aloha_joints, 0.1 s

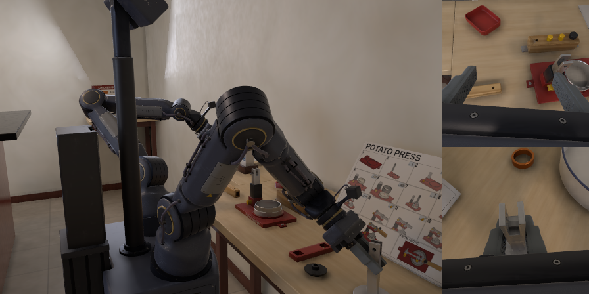R joints 74 24 64 128 66 -65 120, 403 -463 82, 39 -66 -64, -87 -50 0, 22. L joints -48 -34 -36 131 127 -37 20, 386 267 220, 75 -16 -65, -21 -98 0, 101. Torso joints 521. Base. Camera -207 -1024 500, 39 90 -20, 91 -40 -2
[-0.832, -0.589, -0.623, 2.293, 2.218, -0.649, 0.341, 0.92, 1.287, 0.419, 1.121, 2.235, 1.157, -1.141, 2.093, 0.20, 0.521, 0.000, 0.000, 0.000]

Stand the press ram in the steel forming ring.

[-0.832, -0.589, -0.623, 2.293, 2.218, -0.650, 0.341, 0.92, 1.350, 0.313, 1.203, 2.244, 1.240, -1.053, 2.027, 0.00, 0.521, 0.000, 0.000, 0.000]
